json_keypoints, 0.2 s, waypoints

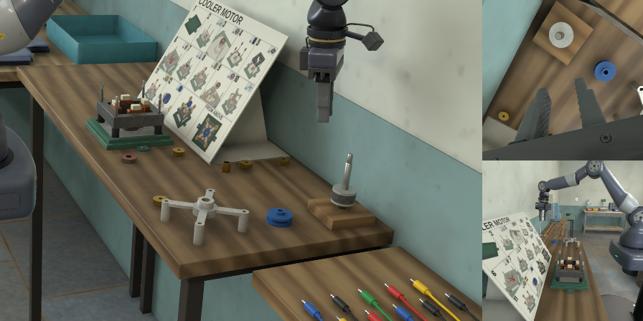R 645 -184 1011, 9 -6 -99, -65 -76 -1, 30. Camera -128 -1303 1442, 45 81 -37, 89 -44 10
{"arm": {"points": [633.8, -177.3, 1130.2, 661.0, -165.4, 1011.3, 628.7, -203.5, 1010.6]}}

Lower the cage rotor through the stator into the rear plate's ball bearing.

{"arm": {"points": [659.2, -208.3, 1117.1, 685.9, -197.0, 998.0, 656.0, -237.1, 998.0]}}
